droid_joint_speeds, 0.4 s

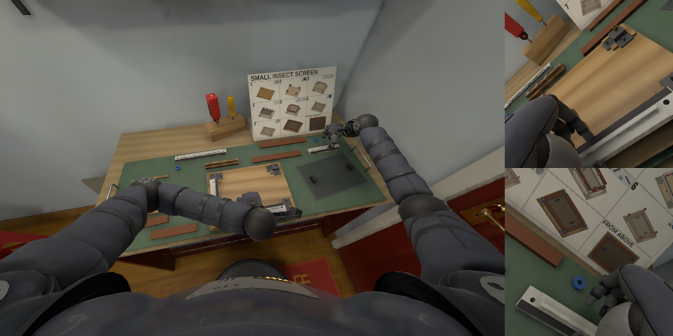R joints 41 36 -30 66 48 -57 -4, 671 -350 874, 0 0 -100, 98 19 0, 21, tips 15 22 124, 15 73 126, 6 43 74, -10 40 66, -21 39 59. L joints 51 13 -98 121 15 -114 110, 342 -5 869, -1 4 -100, -98 -20 0, 14, tips 15 -26 124, 15 -66 125, 7 -45 63, -10 -43 56, -22 -41 51. Torso joints 755. Base. Head 0 55. Camera 122 0 1456, 57 0 -82, 0 -100 0

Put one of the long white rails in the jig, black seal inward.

[0.00, 0.00, 0.00, 0.00, 0.00, 0.00, 0.00, 0.77, 0.000, 0.000, 0.000, 0.000, 0.000, 0.000, 0.000, 0.000, 0.000, 0.000, 0.000, 0.000, 0.000, 0.000, 0.000, -0.02, 0.02, -0.01, -0.02, -0.03, 0.05, 0.01, 1.00, 0.000, 0.000, 0.000, 0.000, 0.000, 0.000, 0.000, 0.000, 0.000, 0.000, 0.000, 0.000, 0.000, 0.000, 0.000, 0.000, 0.000, 0.000, 0.000, 0.00, 0.00]
